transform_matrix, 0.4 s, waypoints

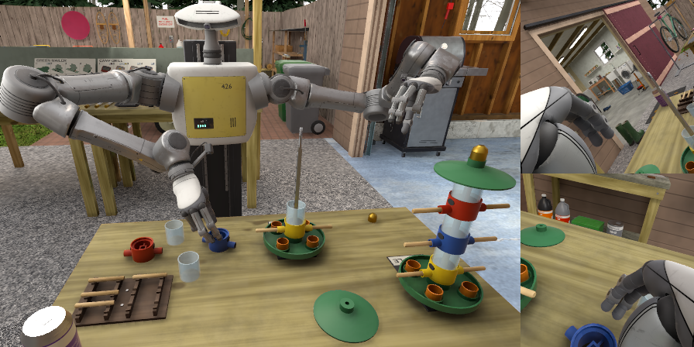R 555 -42 60, 3 42 -91, 100 -7 0, 67, tips 12 9 134, 25 93 135, 7 92 135, -11 43 71. L 552 434 312, 29 -40 -87, -51 70 -50, 66, tips 12 -10 134, 25 -92 136, 7 -92 135, -11 -44 72. Base. Camera 1238 -65 513, -89 19 -41, 20 98 1
right matrix: 0.066 0.997 0.029 0.555 0.904 -0.072 0.422 -0.042 0.423 -0.002 -0.906 0.060; gripper: 0.067; thumb: 0.012 0.009 0.134; index: 0.025 0.093 0.135; middle: 0.007 0.092 0.135; ring: -0.011 0.043 0.071
left matrix: -0.808 -0.510 0.295 0.552 -0.589 0.700 -0.403 0.434 -0.001 -0.499 -0.866 0.312; gripper: 0.066; thumb: 0.012 -0.010 0.134; index: 0.025 -0.092 0.136; middle: 0.007 -0.092 0.135; ring: -0.011 -0.044 0.072
base: 0.000 0.000 0.000

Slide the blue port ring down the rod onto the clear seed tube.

right matrix: 0.067 0.997 0.030 0.557 0.903 -0.073 0.423 -0.034 0.424 -0.001 -0.906 0.034; gripper: 0.059; thumb: 0.013 0.014 0.134; index: 0.025 0.087 0.135; middle: 0.007 0.087 0.135; ring: -0.011 0.044 0.070
left matrix: -0.808 -0.510 0.295 0.552 -0.589 0.700 -0.403 0.434 -0.001 -0.500 -0.866 0.313; ring: -0.011 -0.044 0.071
